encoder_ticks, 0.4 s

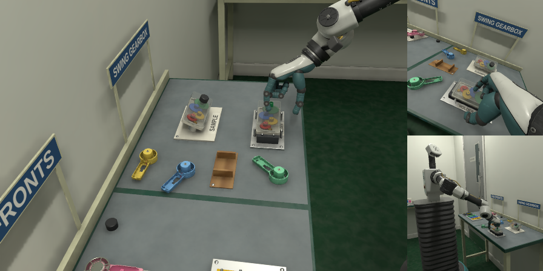R joints -30 80 91 127 -22 -31, 364 -488 67, 8 37 -93, 100 0 9, 36, tips 15 9 124, 17 77 126, 6 43 74, -10 40 66, -22 39 59. Torso joints 384. Base. Camera 407 337 585, 15 -79 -60, -99 -16 -5
1708,2959,3088,3492,1799,1692,36,15,9,124,17,77,126,6,43,74,-10,40,66,-22,39,59,384,0,0,2048

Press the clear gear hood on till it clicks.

1704,2959,3094,3449,1794,1739,42,15,10,124,11,91,125,6,44,74,-10,40,66,-21,40,58,384,0,0,2048
